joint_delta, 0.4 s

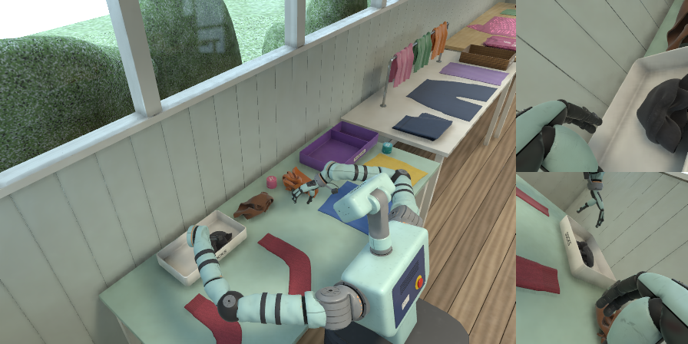R joints 51 78 -28 113 107 -55 8, 547 -224 137, 19 21 -96, 64 71 28, 49, tips 13 8 105, 17 70 105, 3 70 105. L joints 81 57 -48 70 95 -66 21, 720 244 137, 13 -6 -99, -90 41 -14, 81, tips 13 10 103, 18 -89 104, 4 -89 105. Torso joints 157. Base. Camera -202 845 1267, 55 -59 -59, -75 -66 -5

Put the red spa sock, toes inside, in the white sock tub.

R499501501501501501499501t500500500m500500500 L500500500502499500502500t500501500i500499500m500500500 B481610501
